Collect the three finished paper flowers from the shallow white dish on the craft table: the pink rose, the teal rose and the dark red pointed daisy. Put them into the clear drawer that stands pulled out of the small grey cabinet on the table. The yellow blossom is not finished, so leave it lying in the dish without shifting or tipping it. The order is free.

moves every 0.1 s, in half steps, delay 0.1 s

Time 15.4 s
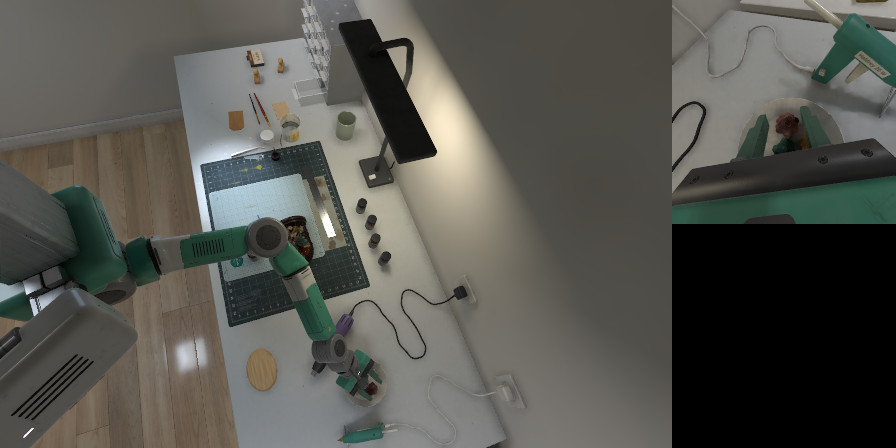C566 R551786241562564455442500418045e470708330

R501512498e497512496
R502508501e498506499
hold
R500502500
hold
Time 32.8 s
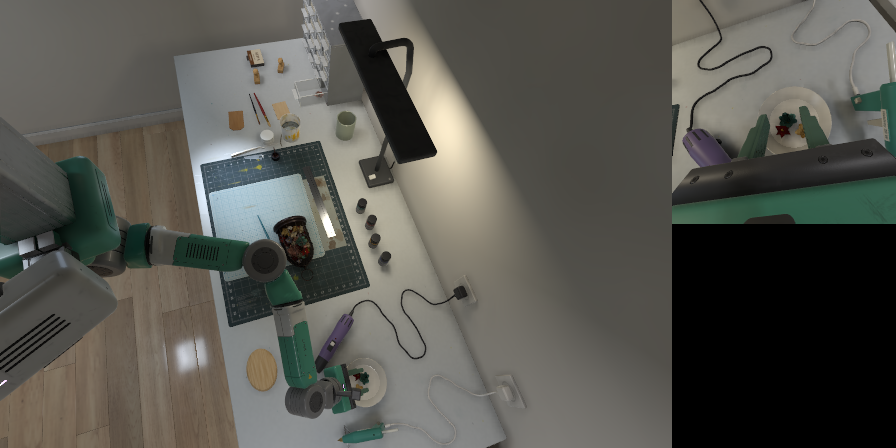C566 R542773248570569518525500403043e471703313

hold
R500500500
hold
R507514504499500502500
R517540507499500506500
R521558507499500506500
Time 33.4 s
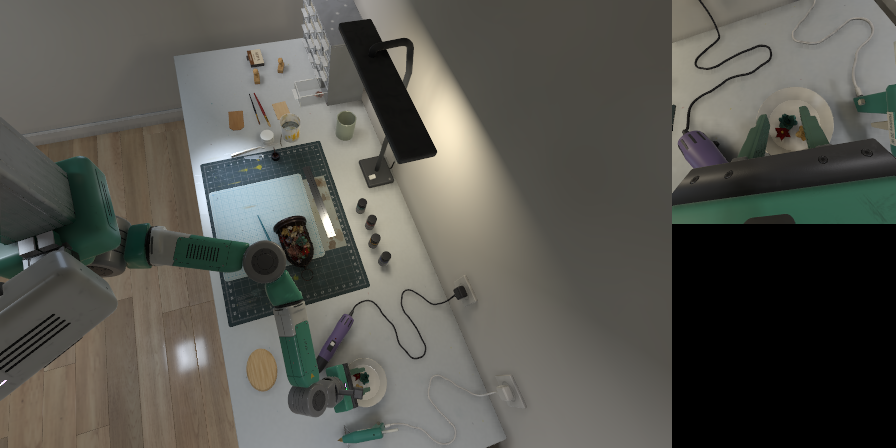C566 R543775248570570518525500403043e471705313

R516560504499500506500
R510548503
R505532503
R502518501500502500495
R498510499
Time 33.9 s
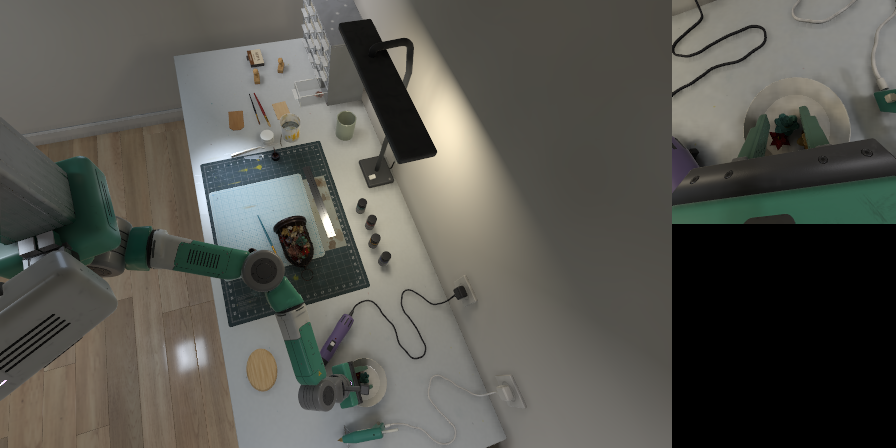C566 R546787249567572518525500403042e469711310

R500506500
hold
hold
hold
R500500500500500500496
hold
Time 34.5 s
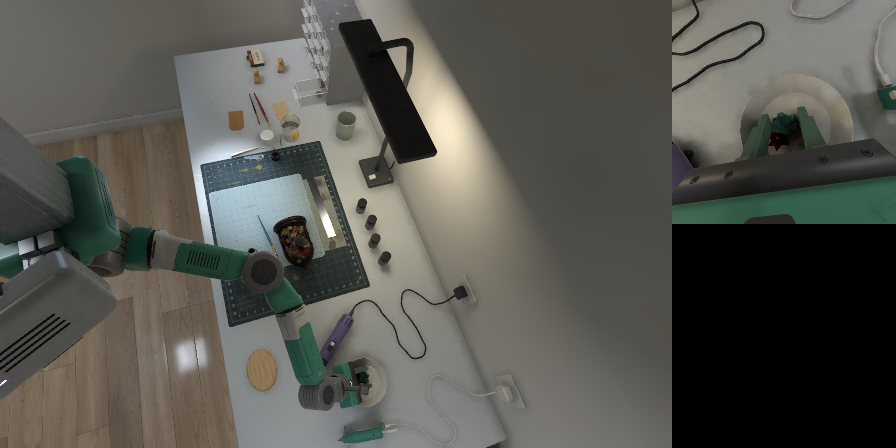C566 R546788249567572517525500403038e469711310

hold
hold
hold
hold
R500500500500500500495
hold
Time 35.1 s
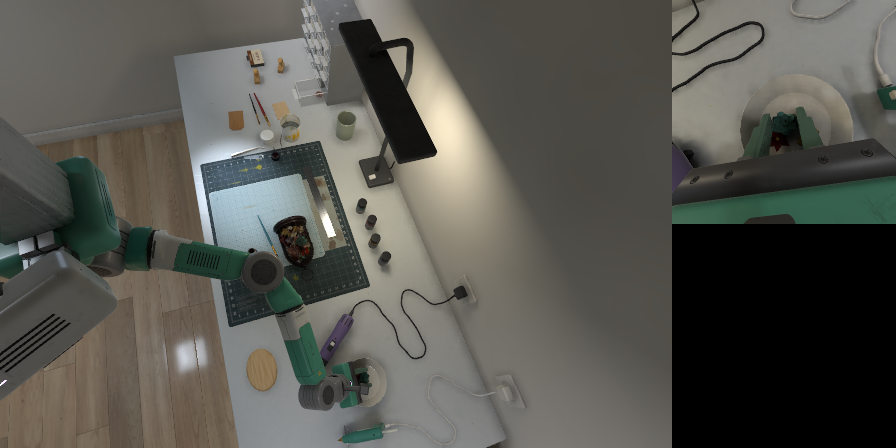C566 R546788249567572517525500403034e469711309

hold
hold
R500500500500500500496
R500500500500500500509
hold
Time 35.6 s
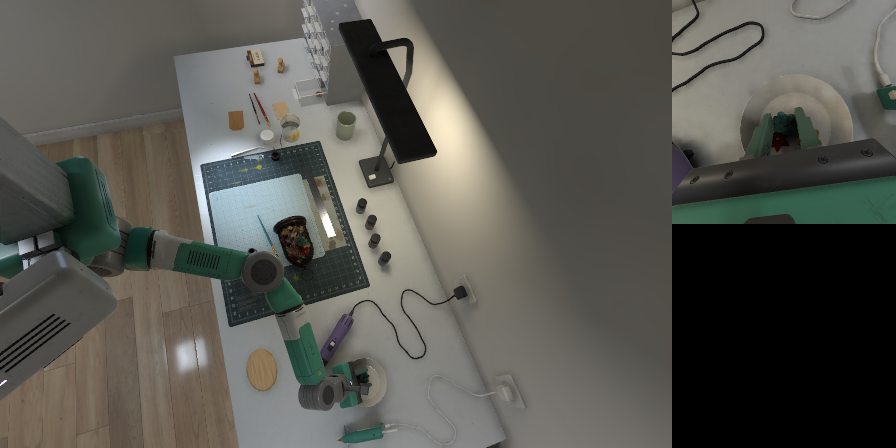C566 R546788249567572517525500403030e469711310

hold
hold
hold
R498480499
R494458499500502500500
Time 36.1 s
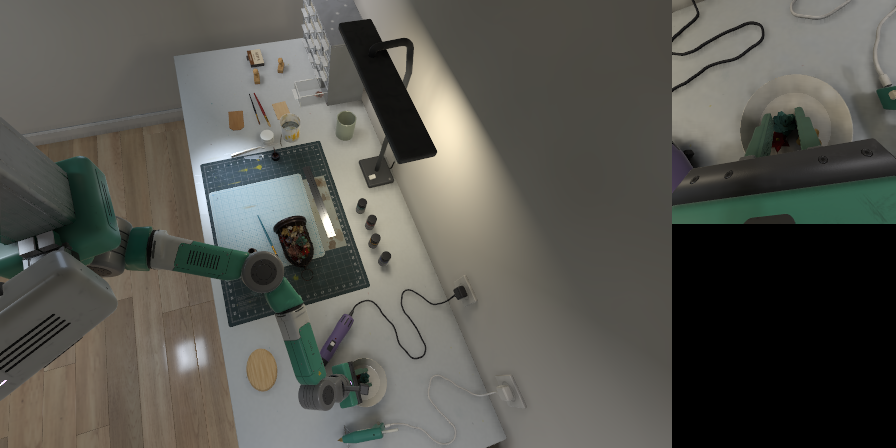C566 R546787249567572517525500403030e469711310

R489436499500510500500
R482430499501518498500
R478442499501528498500
R474462497499536497500
R473476499499538497500
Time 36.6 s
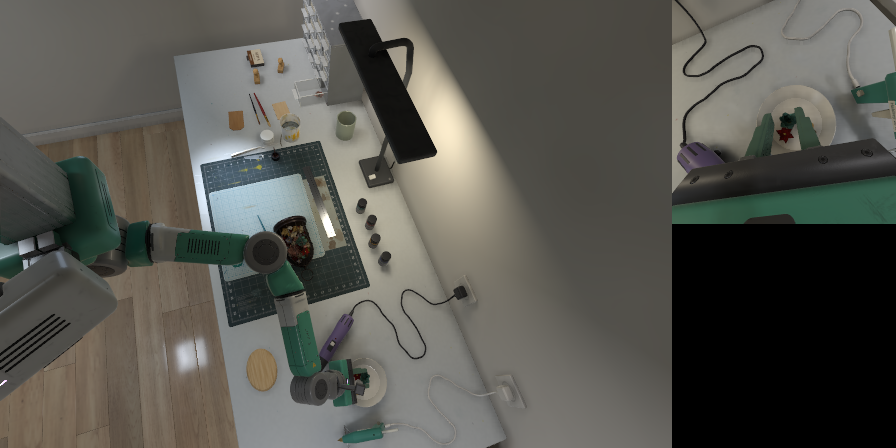C566 R541773249570571505507500400030e471702322

R473480499500540496500
R476480498500540496500
R474480497499540497500
R473480499499538497500e492472552
R473480499499538497500e490470552
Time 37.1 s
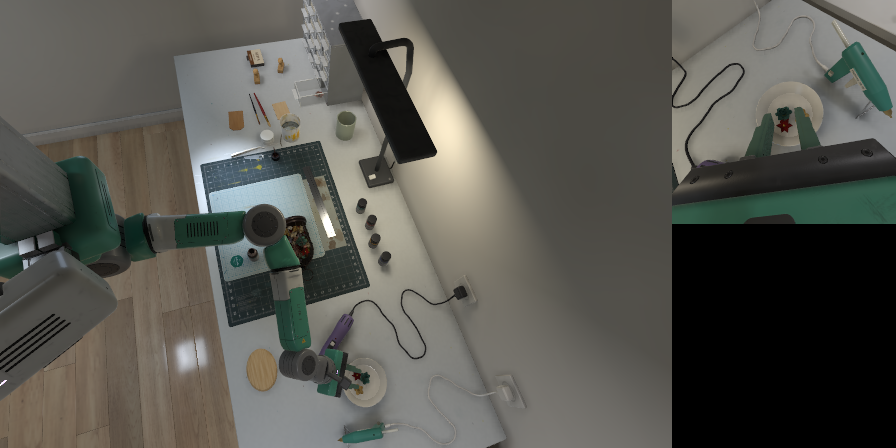C566 R534767248570569481473500404030e470696337

R473478499499540497500e489466549
R473478499498540499500e487468548
R473478499496540498500e487466545
R474478497496538498500
R474480497496538498500
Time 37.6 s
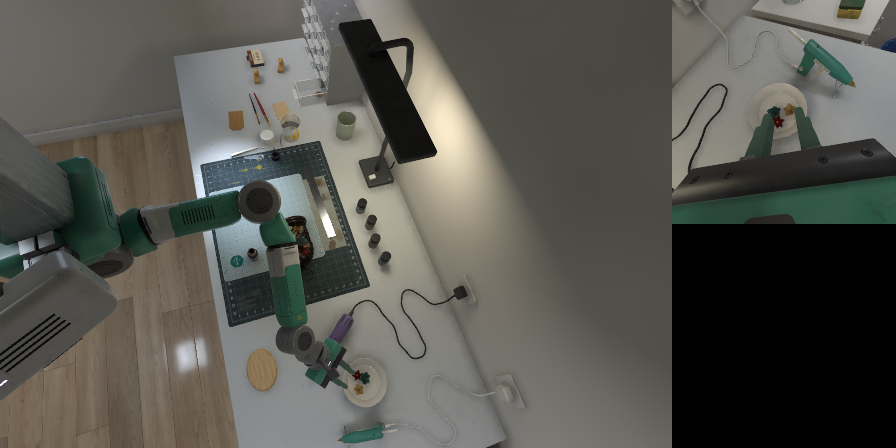C566 R528762248561567457443500418030e467688348

R474478497498540499500
R473480499498540499500
R476478498496538498500
R478482499496534498500
R482484499498528499500
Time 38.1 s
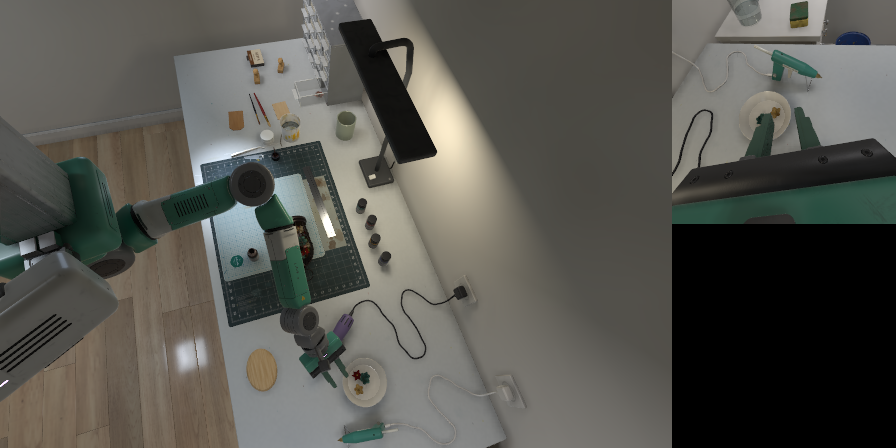C566 R521757247545564438419500441030e464676352

R489490499500516500500
hold
R500500500500502500500
hold
hold
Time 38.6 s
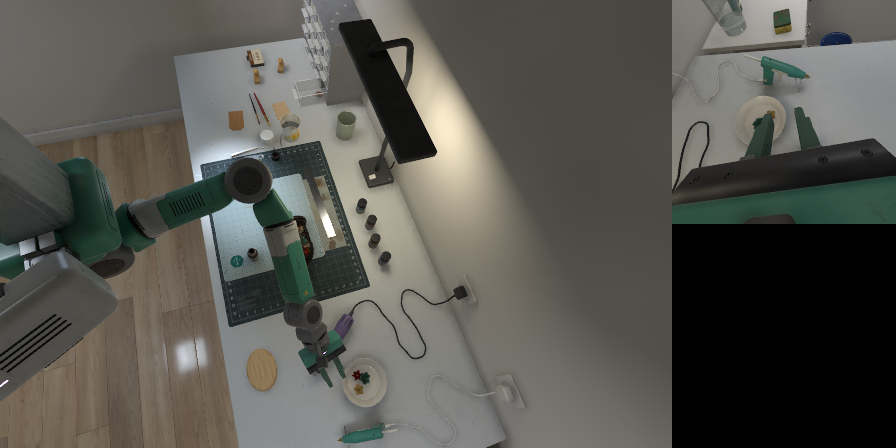C566 R520756247541564435415500447030e464671351

hold
R507508499502486501512
R516516500502472501500
R521520500503462504500
R524520502503460504500
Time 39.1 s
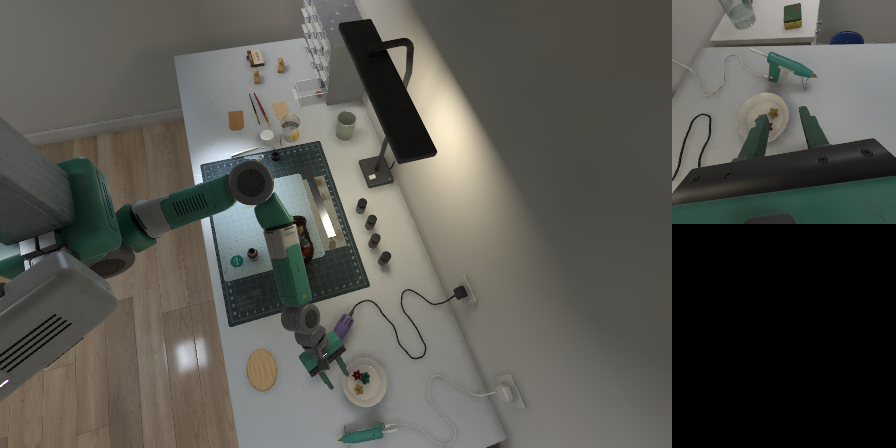C566 R522758247549566443424500435042e464680352

R527518501504460502500
R525520500504458502500e511546476
R525520500504458502500e514540462
R527520501501458503500e513536459
R524520502501460503500e513532457
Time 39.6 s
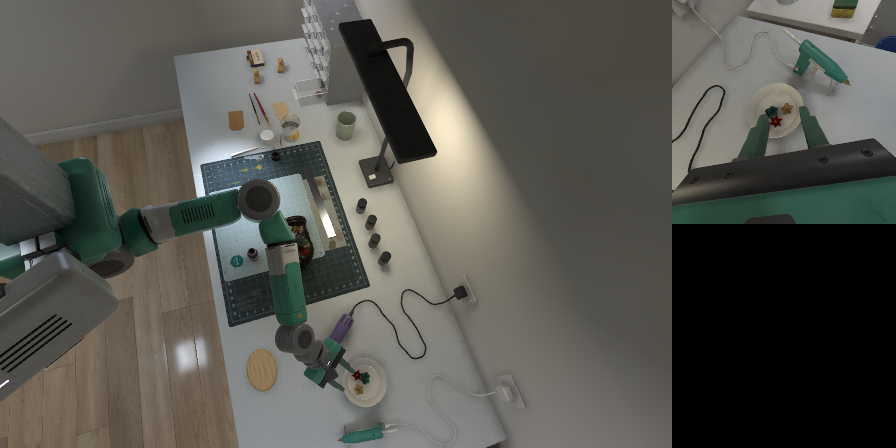C566 R529763247564568464451500413042e467692346

R524522502503460504500
R525520500503460504500
R525522500503458504500
R524520502501458503500
R522520501501460503500
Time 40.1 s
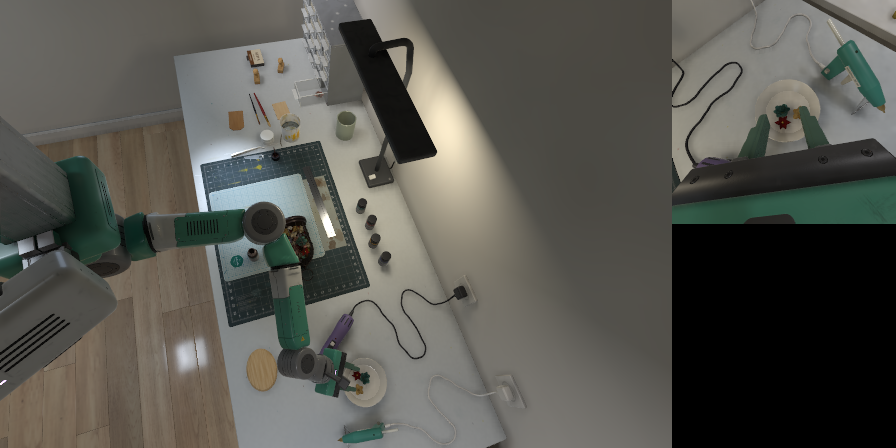C566 R535768248570571489485500401042e470699333

R524520502500460504500
R525520500500460504500
R525518500501462503500
R520516502501468503500
R511510501501480503500
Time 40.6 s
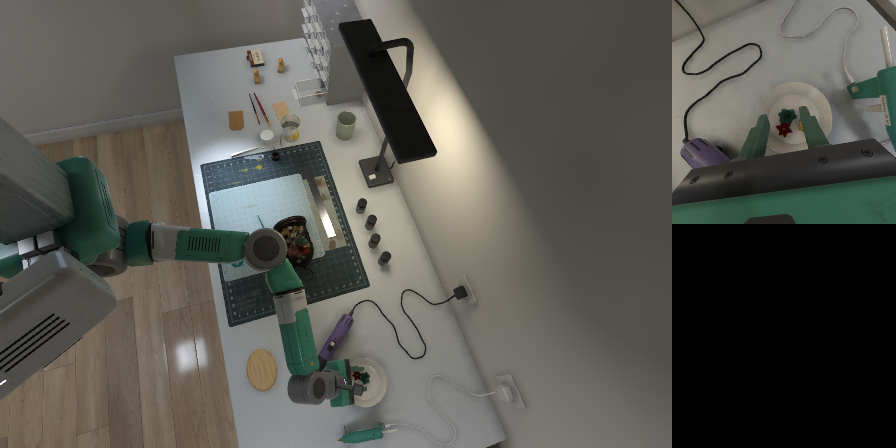C566 R541773248567573512517500402042e471705318

R504504500
hold
hold
hold
R511526504499500506500
R522552505496500511500
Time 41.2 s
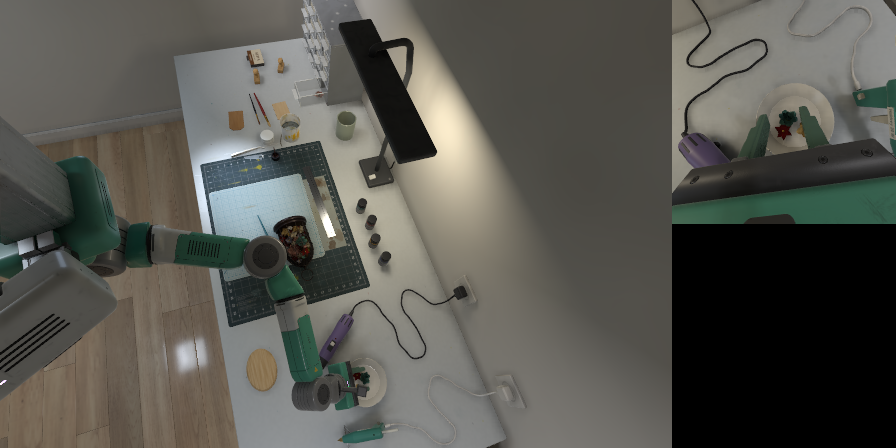C566 R542774248566574514521500402042e471706316

R522562505496500511500
R512554502
R506538501
R502524501499500502494
R501512498
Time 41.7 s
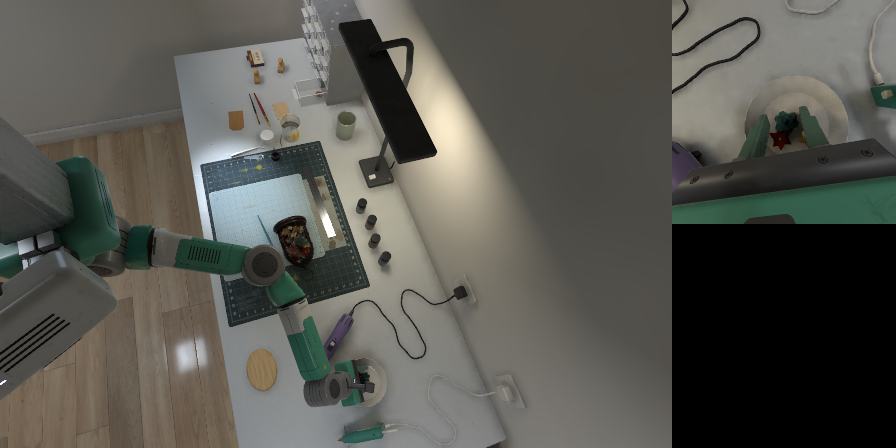C566 R546787249561578513521500402039e469712312

R501506498500500500500
R500504500
hold
hold
R500500500500500500496
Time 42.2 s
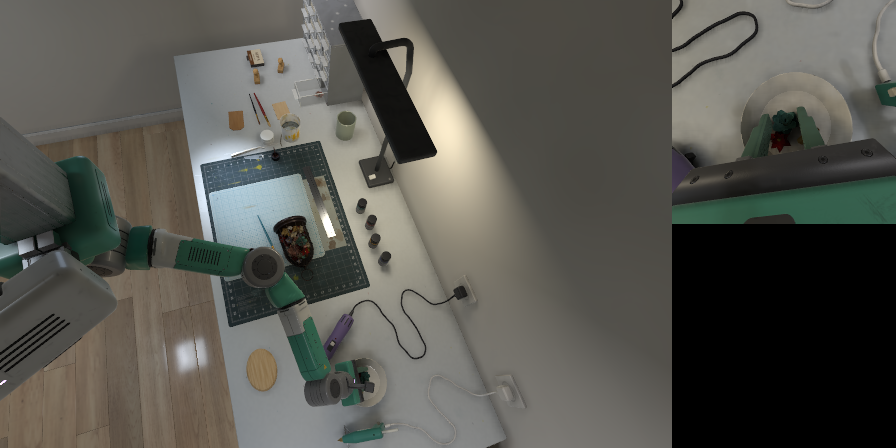C566 R546788249561578513521500402036e469712312

hold
hold
hold
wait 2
R500500500500500500494
hold
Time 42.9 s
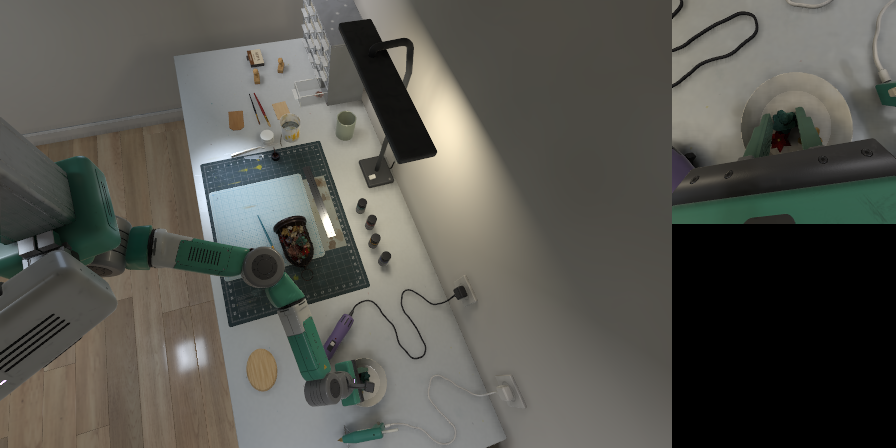C566 R546788249561578513521500402033e469712312

hold
hold
hold
R500500500500500500490
hold
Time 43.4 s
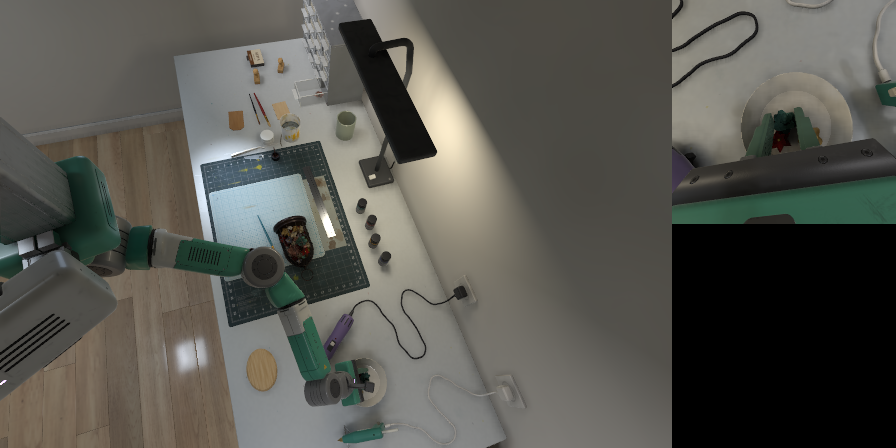C566 R546788249561578513521500402028e469712312

hold
R498500499500500500503
hold
R500500500
hold
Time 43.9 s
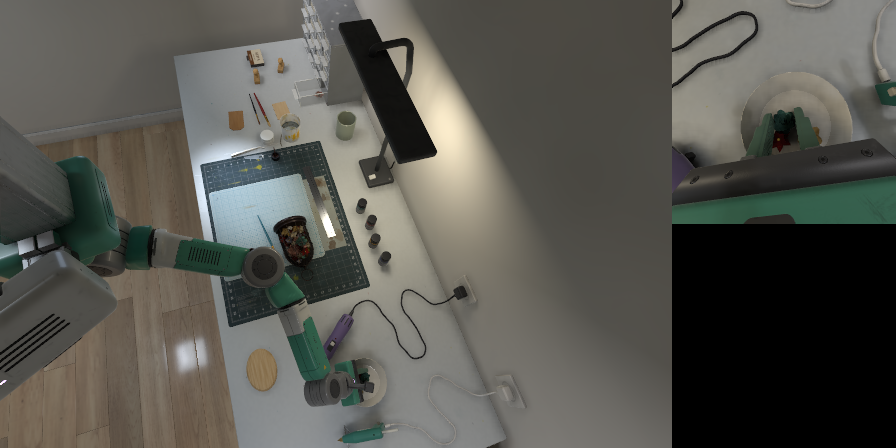C566 R546788249561578513521500402029e469712312

R500496500
R498484499
R500470500
R502456501
R502458501
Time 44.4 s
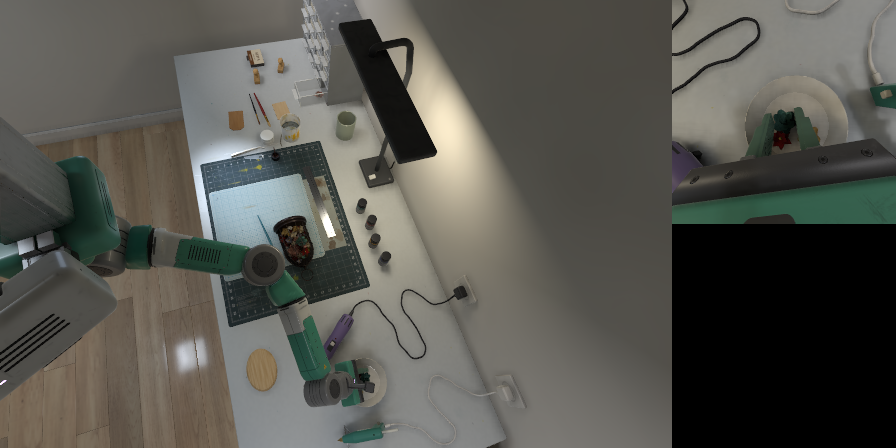C566 R546783249561578513521500402029e470710314

R500474500
hold
hold
hold
R497480501500504500500
R493460501501510498500
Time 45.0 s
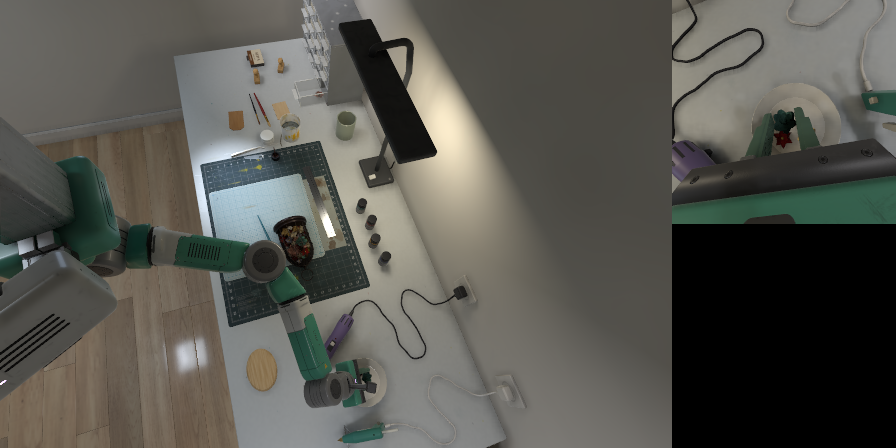C566 R545779249561578513521500402029e470707315

R487458499500522496500
R478470499500532496500
R472480501500538496500
R470480500501538494500
R473480499499538493500
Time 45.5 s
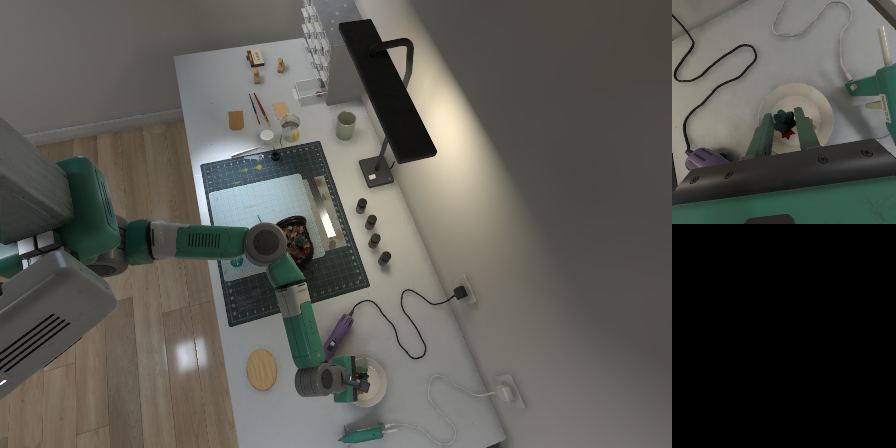C566 R541771249565576498498500400029e470702328

R471480498498540495500
R473480499498540495500
R471478498498540495500
R470480497497540494500e489476549
R470480500497538494500
